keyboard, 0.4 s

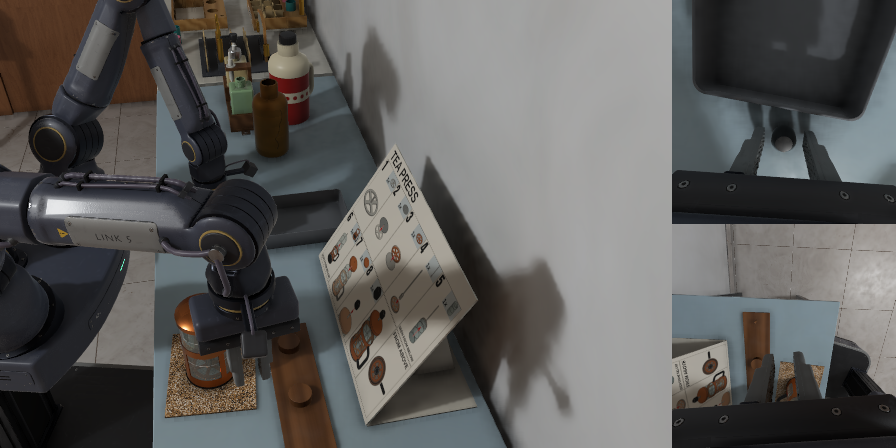R -94 613 481, 0 100 0, -94 0 -33, 20. L -250 892 1070, 0 100 0, 31 0 -95, 42. Base. Camera 912, 1 63 78, 100 -1 0

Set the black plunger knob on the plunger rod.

L> f4 s1 x40
